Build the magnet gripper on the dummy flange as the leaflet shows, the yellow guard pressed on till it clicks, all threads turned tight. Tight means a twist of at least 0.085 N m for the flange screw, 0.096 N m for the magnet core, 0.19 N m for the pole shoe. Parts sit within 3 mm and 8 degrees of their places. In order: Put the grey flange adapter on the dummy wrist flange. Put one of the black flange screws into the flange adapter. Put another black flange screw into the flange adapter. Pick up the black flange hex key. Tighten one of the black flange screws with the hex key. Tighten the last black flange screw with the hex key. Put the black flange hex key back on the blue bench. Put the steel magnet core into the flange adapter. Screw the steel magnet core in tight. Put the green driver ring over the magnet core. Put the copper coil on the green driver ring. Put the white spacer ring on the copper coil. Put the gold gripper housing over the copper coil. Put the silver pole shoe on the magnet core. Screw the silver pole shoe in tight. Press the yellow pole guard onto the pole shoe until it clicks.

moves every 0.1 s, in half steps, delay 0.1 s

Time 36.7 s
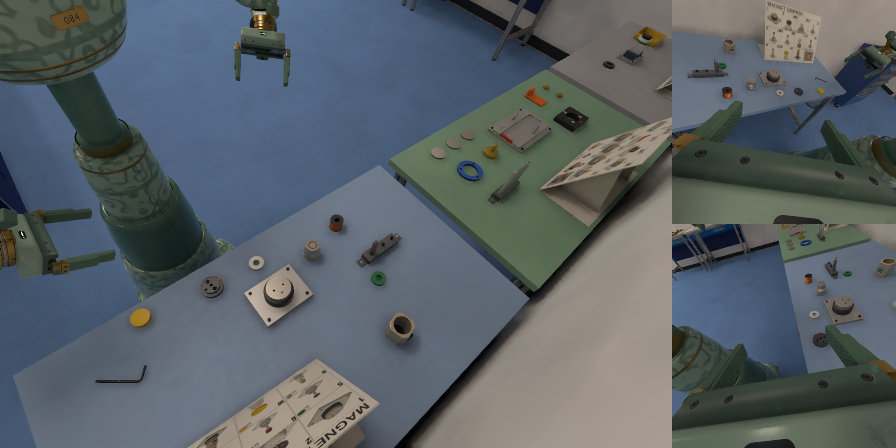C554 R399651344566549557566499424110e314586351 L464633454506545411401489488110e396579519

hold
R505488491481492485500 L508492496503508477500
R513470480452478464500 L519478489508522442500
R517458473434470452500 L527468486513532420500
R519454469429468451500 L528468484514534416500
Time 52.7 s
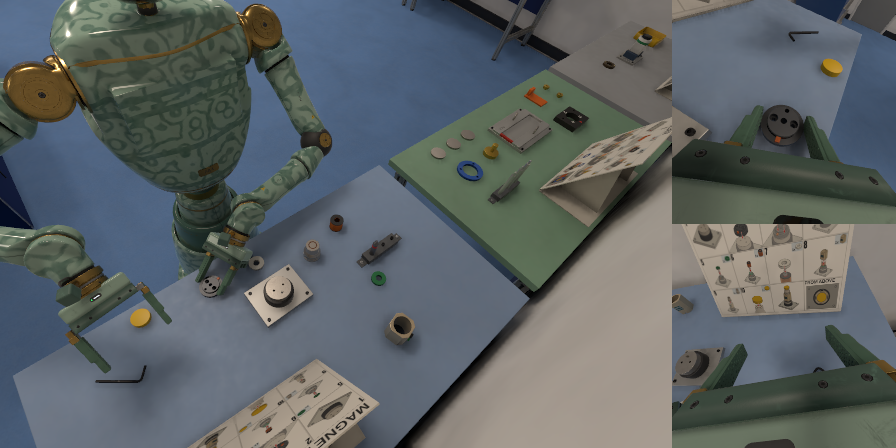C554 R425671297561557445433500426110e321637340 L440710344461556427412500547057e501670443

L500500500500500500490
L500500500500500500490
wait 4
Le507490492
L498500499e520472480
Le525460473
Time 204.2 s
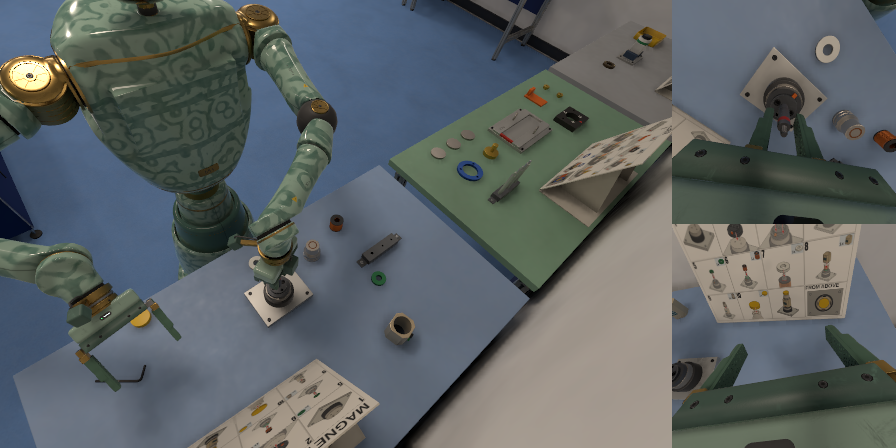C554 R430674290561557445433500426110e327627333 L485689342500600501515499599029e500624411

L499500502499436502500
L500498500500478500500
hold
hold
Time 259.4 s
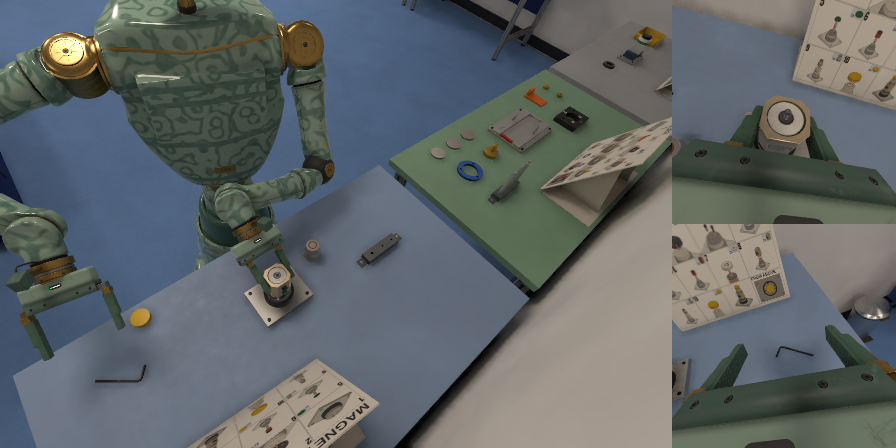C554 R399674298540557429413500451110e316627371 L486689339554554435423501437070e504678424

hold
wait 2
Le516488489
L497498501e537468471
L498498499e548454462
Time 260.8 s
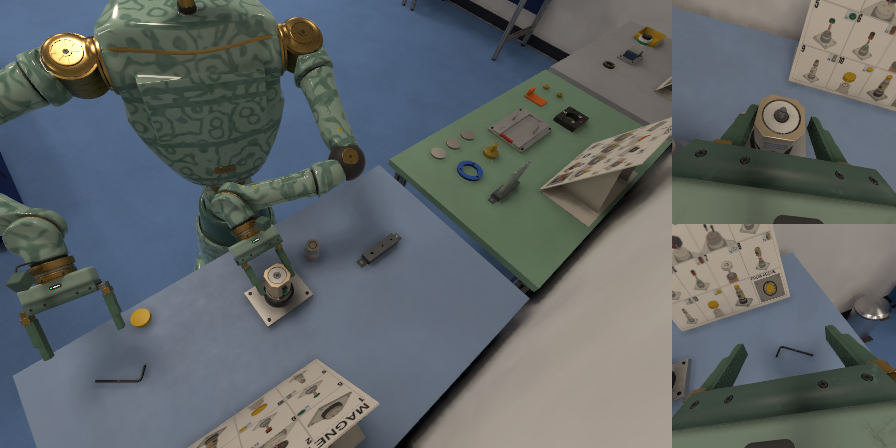C554 R399674298540557429413500451110e316627371 L486690339553554435423501437070e520644402

L502500501e498468485
hold
L500498500500500500500
L499498502
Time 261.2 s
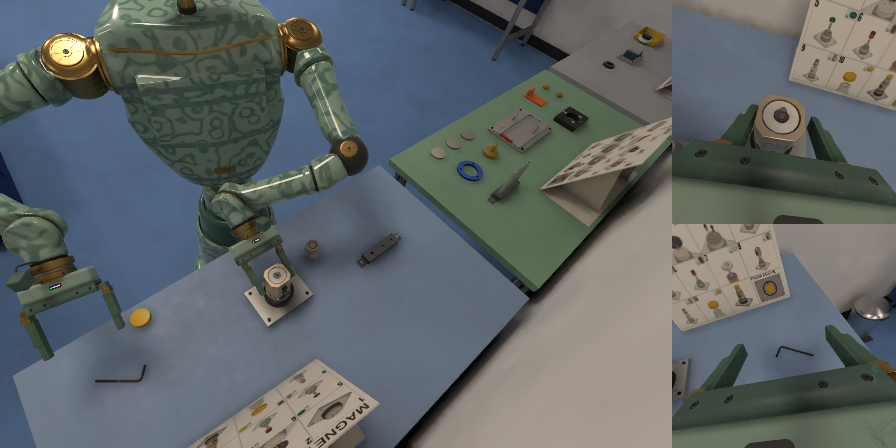C554 R399674298541557429413500451110e316627371 L486690339554554436423501436070e520640400

L498498503
L491492511
L484482521
L475468536502500501500
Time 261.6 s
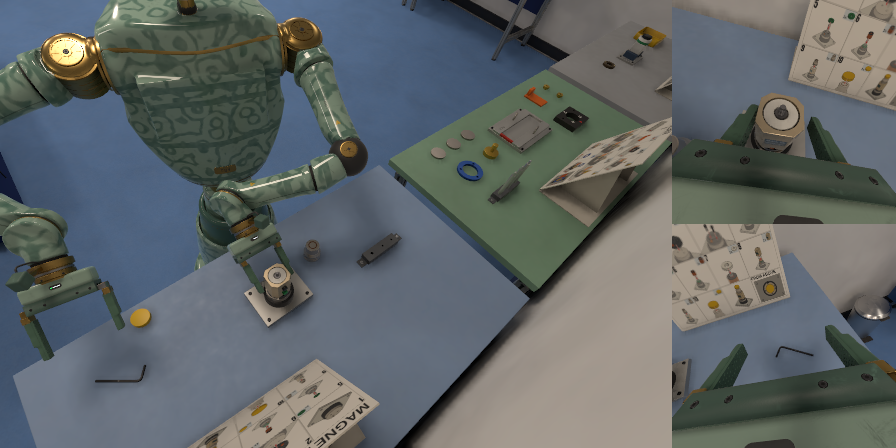C554 R399674297540557429413500451110e316627371 L484688341554555435423501437070e520640400

L473460547506500506504e502500501
L501462550522500518500
L536470551537498531504
L557484555544498535500
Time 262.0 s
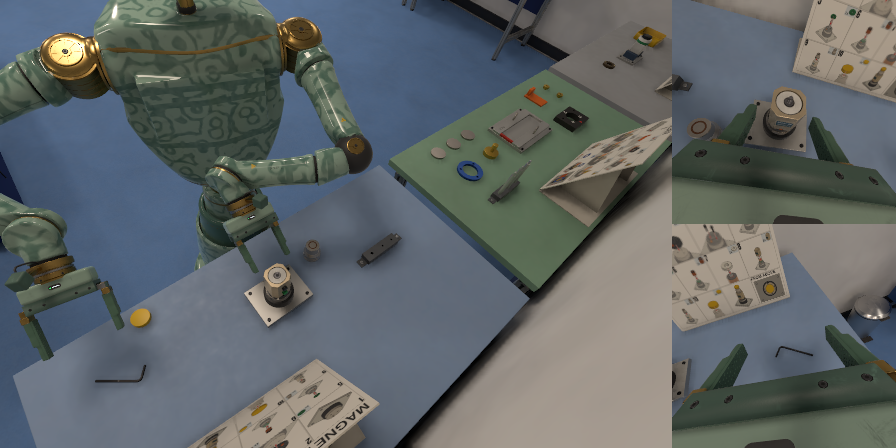C554 R399674297541557429413500451110e316627371 L484680352545570445423500437078e527637403

L561498557546500536503
L560512559545500538500
L558526558545498538504
L555540556546498539500
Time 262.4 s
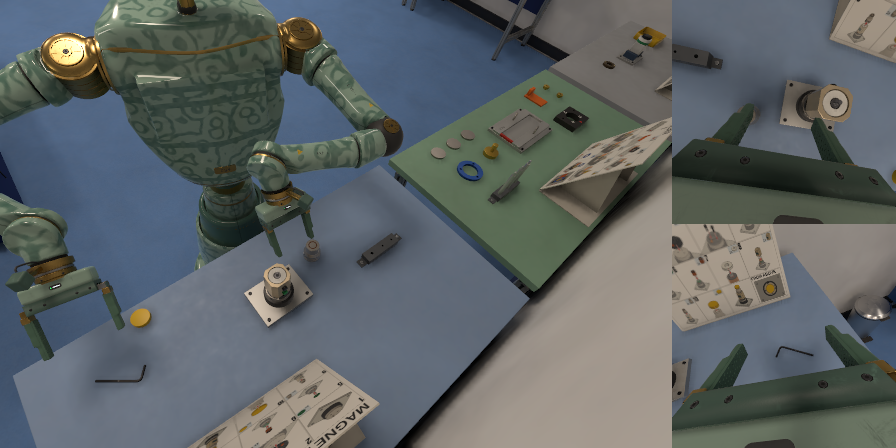C554 R399674298541557429413500451110e316627371 L496682365522594473423500436085e544636418

L546548550544498535500e536524563
L531544536534498529500
L515532521522500518500
L506516509511500509500
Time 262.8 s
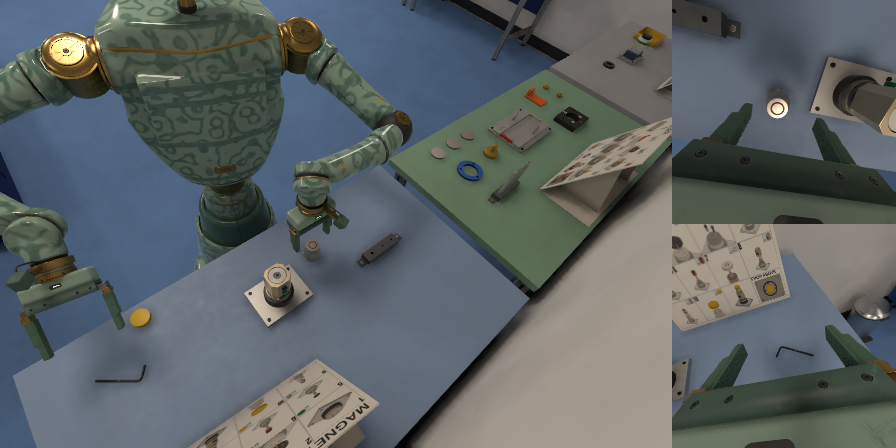C554 R399674298540557429413500451110e316627371 L503691373501600498424500436085e549640428

hold
hold
hold
hold
L501510503501500498492
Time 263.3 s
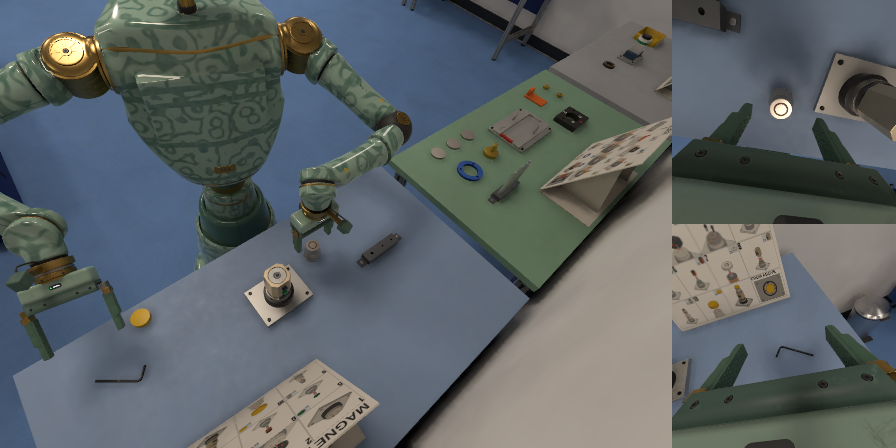C554 R399674298540557429413500451110e316627371 L504691373500600500424499435085e549640428

L500524504501500498472
L500538507
L502548508502500501500
L501544506
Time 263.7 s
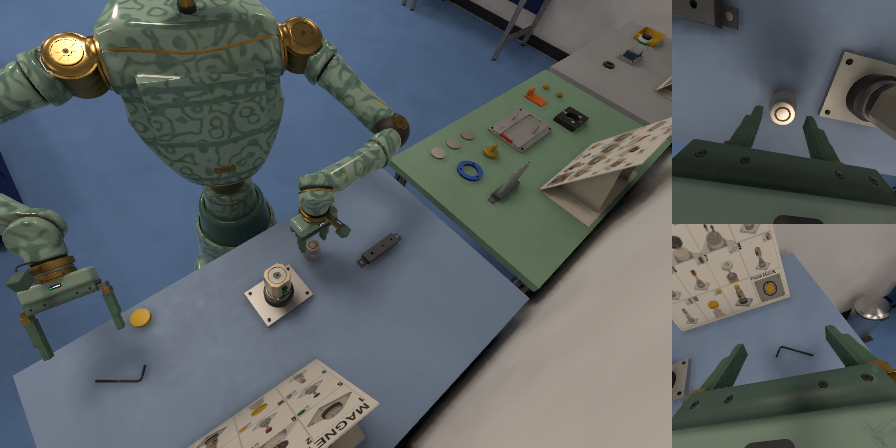C554 R399674298541557429413500451110e316627371 L504699375500600501424501435057e548645430

L501532503
L499516502
hold
hold
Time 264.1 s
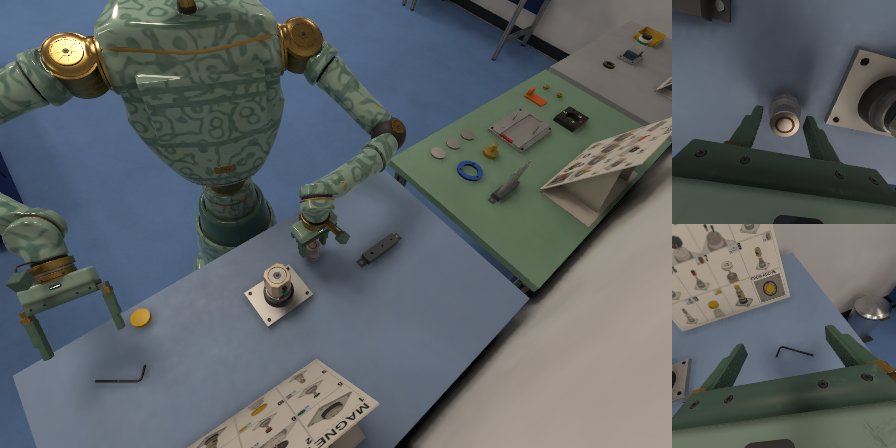C554 R399674298541557429413500451110e316627371 L504704375500600501424501435057e548647430

L499498502500500500460
L500498500500500500460
L500500500500500500460
hold
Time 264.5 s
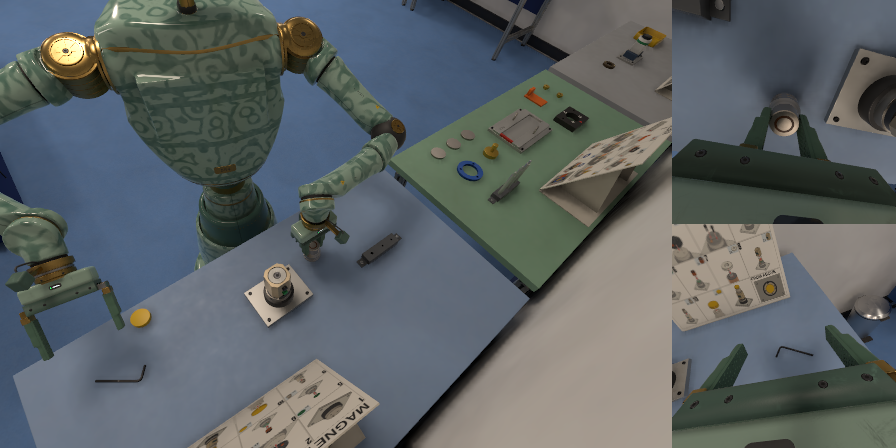C554 R399674298540557429413500451110e316627371 L504704375500600501424501435036e548647430

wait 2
L500478500500486500500
L498458499499470502500
L496450495497444501500
L496452495498420499500
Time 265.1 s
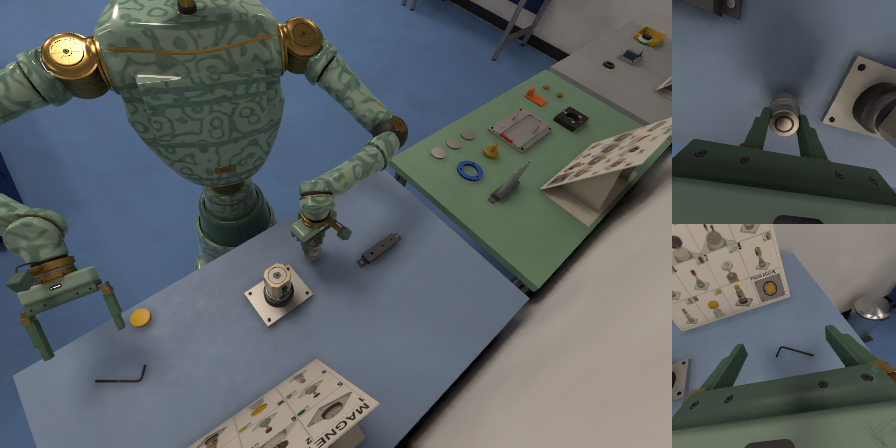C554 R400674297540557429413500451110e316627371 L504699375499600501436500423036e549643429

L494454494499410502500
L493456493499408502500
L493460493499408502500
L492458490499408502500
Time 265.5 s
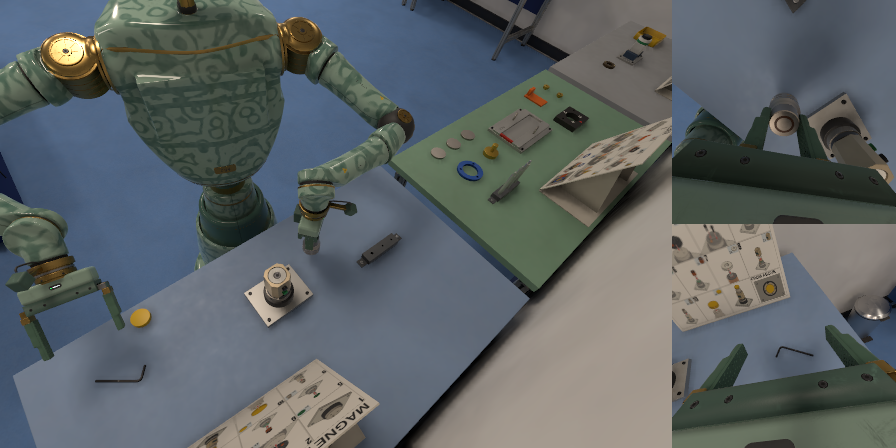C554 R399674297540557429413500451110e316627371 L502690373500600500499500400036e550634426

L490460489499408502500
L489462488499406502500e496466481
L487462487499408502500
L488462485499408502500
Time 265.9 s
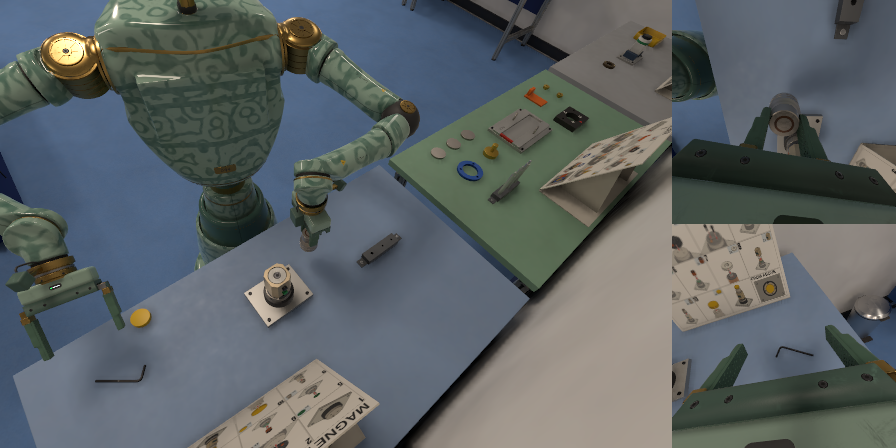C554 R399674297540557429413500451110e316627371 L500682370500600500564500424036e550626421

L486464484499408502500
L483466482499408502500
L483468482499408502500
L481470481499410502500
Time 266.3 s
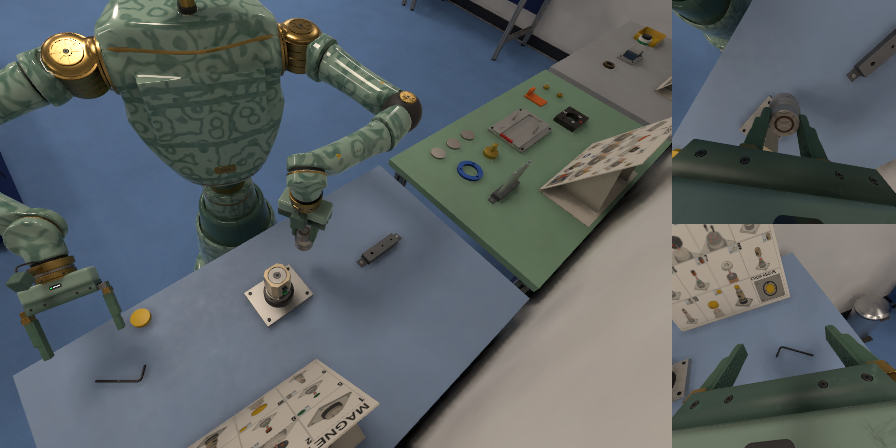C554 R399674297540557429413500451110e316627371 L497675366500600500599500484036e547616417

L481472478499408502500
L479476477499408502500
L477478476499408502500e474472474
L478480474499408502500e473472476
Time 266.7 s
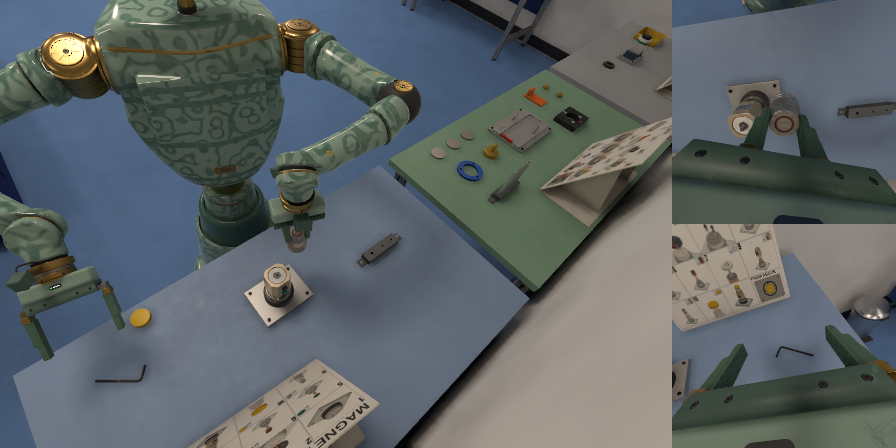C554 R399674297540557429413500451110e316627371 L493671361500600500586500552036e542608411

L477484473499408502500
L477486473497410501500
L475490475497408501500
L477492476499414502500
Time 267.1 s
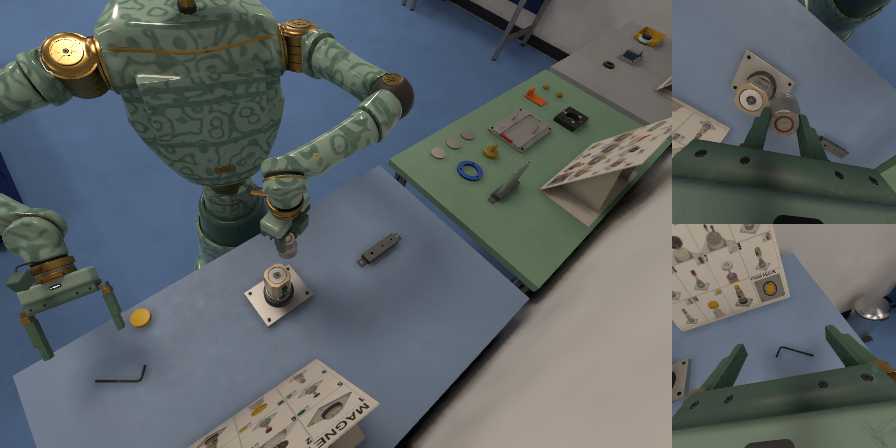C554 R399674297540557429413500451110e316627371 L488668355500600500532500595036e535601406

L486492484499448502500
hold
L501496503498498499500
L501496503
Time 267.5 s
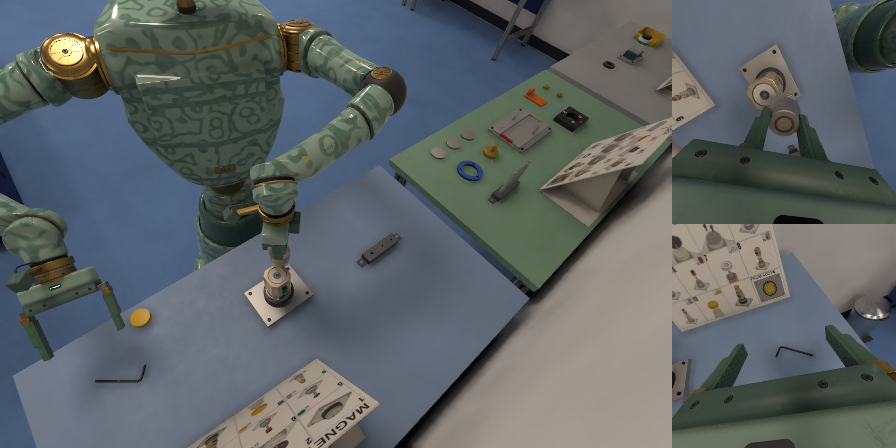C554 R399674297540557429413500451110e316627371 L486668352500600500500500600036e532599404

L499496502500500500500
hold
hold
hold
